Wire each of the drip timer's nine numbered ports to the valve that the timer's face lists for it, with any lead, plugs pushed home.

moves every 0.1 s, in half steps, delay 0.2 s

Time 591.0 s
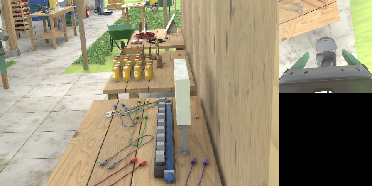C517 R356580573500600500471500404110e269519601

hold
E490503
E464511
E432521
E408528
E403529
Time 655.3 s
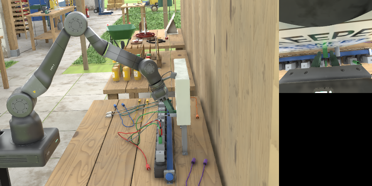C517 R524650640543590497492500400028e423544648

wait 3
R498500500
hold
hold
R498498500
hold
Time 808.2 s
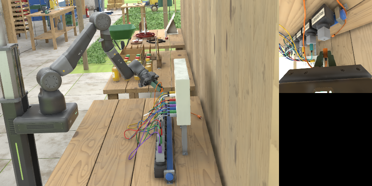C517 R517660756563548439569500572014e436557769

R498520498
R498518500
R498518498
R498518498
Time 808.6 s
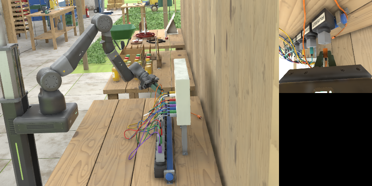C517 R517665756563548439569500572014e438560770

R498518498
R498522498
R498524498
R498520498
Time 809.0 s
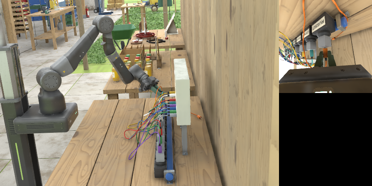C517 R517667756564547439569499572014e440563770

hold
hold
R498506498
R498496498
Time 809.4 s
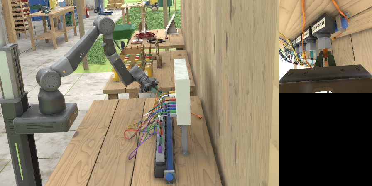C517 R517668756564545438569500572014e440563771

R498494498504500504500
hold
hold
R498494498500500500514
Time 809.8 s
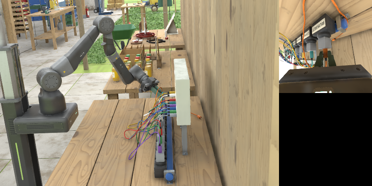C517 R517668756563548440569500572014e439562770

hold
hold
hold
hold
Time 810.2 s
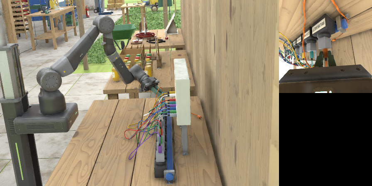C517 R517668756563549440569500572020e439562770

hold
hold
hold
R488492507
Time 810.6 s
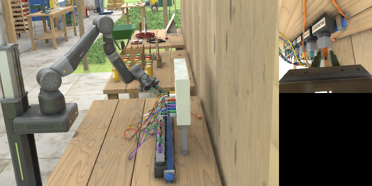C517 R517668756563549439569500572028e439561770

R477482519
R462468536502502498500
R455458545506506494500
R474452540513516485500
R504448528523528477500
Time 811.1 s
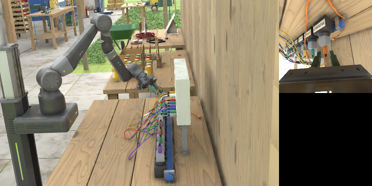C517 R511663762563548439570498571028e432557774

R531432524532542468500
R546416527538550460500
R552410531539554456500
R552410527541554455500
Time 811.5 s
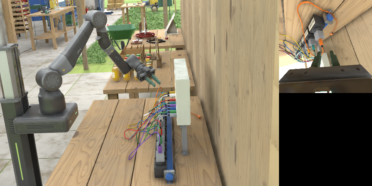C517 R514650769557549434582471549028e428554777

R538414504539554456500
R522422473537554454500
R502436438537554454500
R487448411537554454500
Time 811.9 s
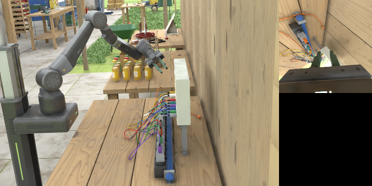C517 R524631772545553428576436501028e428554776

R480456397535554456500
R484466399535556456540
R501492414535556456540
R520522433534556458540
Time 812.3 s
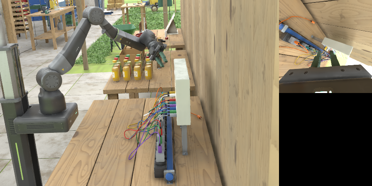C517 R522621753534559427541421455028e425546764

R543556455534556460540
R558580472534556458535
R567592480532558460500
R569594482532558462500
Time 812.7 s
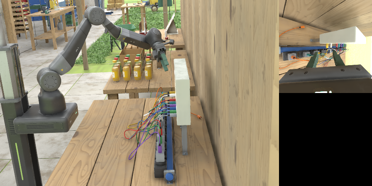C517 R529628740524569432491432428067e436553760

R569594482532558462500
R569592482532556462500
R569592482532556464500
R565588484532556466500
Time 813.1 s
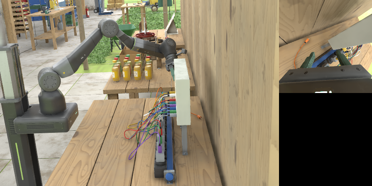C517 R544649737516579440442459430071e452573758

R553574489530554470500
R540558492527548474500
R522554495519534481500
R508556498513520489500
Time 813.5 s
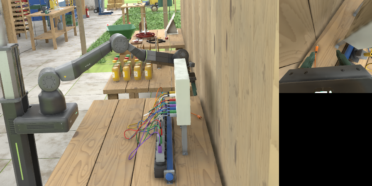C517 R558667734514587453411490456071e462593754

R500546500506510496500
R498532500502504498500
R498516500
hold
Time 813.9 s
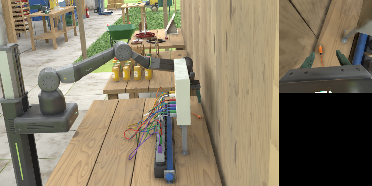C517 R560679733513590458405499469071e464600753

hold
hold
R498500500500496500460
R502502498500490500460
R508510498500480500460
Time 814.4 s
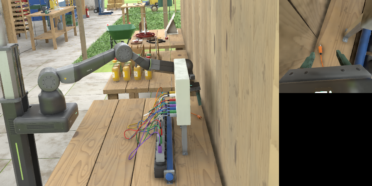C517 R560680733514590458405500468071e464600753

R512518495500470500500
R516524495500462498474
R518524493500458498500
R518524495500458500500
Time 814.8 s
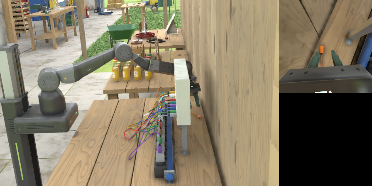C517 R562683733521590461412500452031e464598752

R518524495502460500500
R514524497502468500500
R508520498500476500500
R504524498
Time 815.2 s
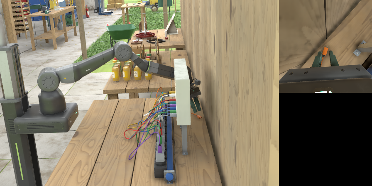C517 R566689732531590470431500428024e464598749

R500526498500496498500
R498522500
R498510500500500500476
hold
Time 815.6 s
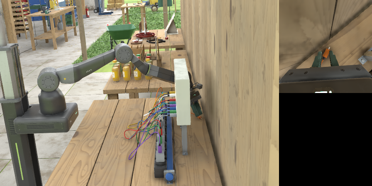C517 R568695732534590472437500422025e465601749

R498508500
hold
hold
hold
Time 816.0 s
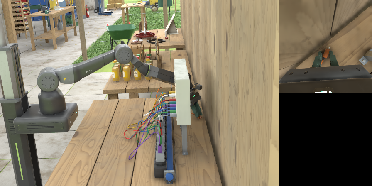C517 R568694732534590472437500422015e465601749

hold
hold
R498510500502500500510
R498510500502500500506
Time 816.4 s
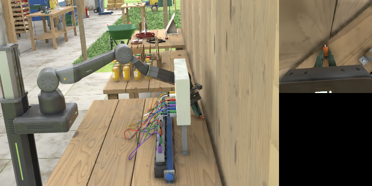C517 R568694732534590472437500422015e465601749

hold
hold
hold
hold
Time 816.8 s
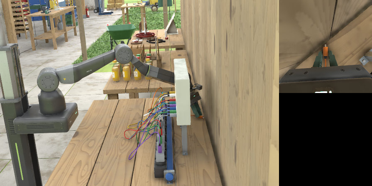C517 R568696732534590472437500422023e465602749

R498496498500500500480
hold
hold
hold
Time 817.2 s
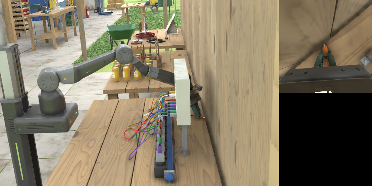C517 R568696732534590473437500422015e465602749

R494490502
R490480507
R481458515
R473436524
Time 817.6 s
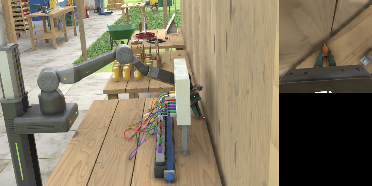C517 R567695732534590473437500422015e465599749

R466420532
R462418538500496502500
R463422544502492504500
R461426552502488506500
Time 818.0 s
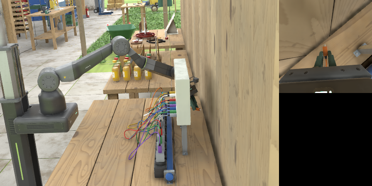C517 R561681738534590473438500422015e458583752

R458424563502484506500
R454420571502484504500
R450416575502484504500
R448416575502484504500
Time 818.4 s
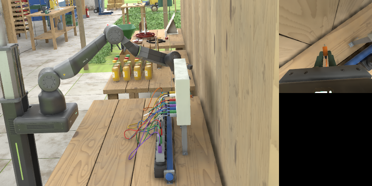C517 R553664751534591478446500416015e449568757

R446422569504484504500
R439430556504482504500
R424446529502482502500
R408464501502484500500
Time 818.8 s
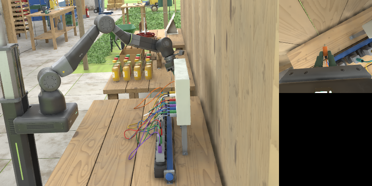C517 R542647767534593484457500410015e437554761

R393478480502486500500
R386488467500486500500
R383492461500484500500
R383492461500484500500
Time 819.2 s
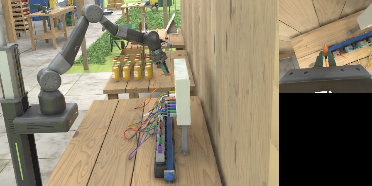C517 R521640767536593489468501405015e419538755

R387492459500486498500
R399494454500486498500
R430498438498486498500
R465500420498488498500
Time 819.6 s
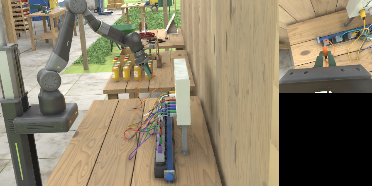C517 R496639758539592493479502402015e401527747

R502504404498490496500
R528506392498490496500
R541506385
R543506383498496498500
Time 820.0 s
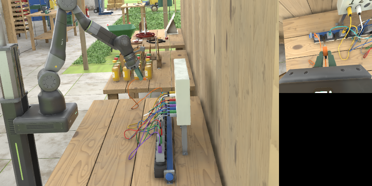C517 R491640740541591496489501401015e399525739

R541508383
R539506385
R539506387
R538506396
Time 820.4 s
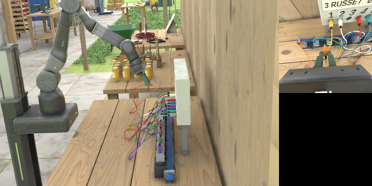C517 R501641714542591497492500400015e408529730

R531508416
R527510440
R532522466
R537534488
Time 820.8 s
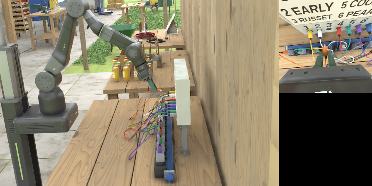C517 R509643694542591497492500400015e416534722

R532532498
R520520499
R508508500
hold
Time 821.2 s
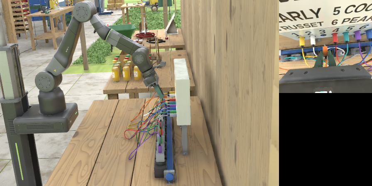C517 R516650691542591496491500400015e424539720

hold
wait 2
R498498502
R498498504
hold
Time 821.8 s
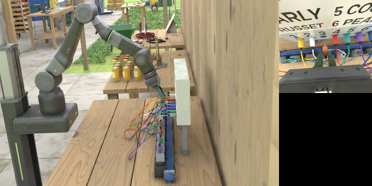C517 R517651691542590496491500400015e425539720

hold
hold
R504498500
R508498500
R514498499
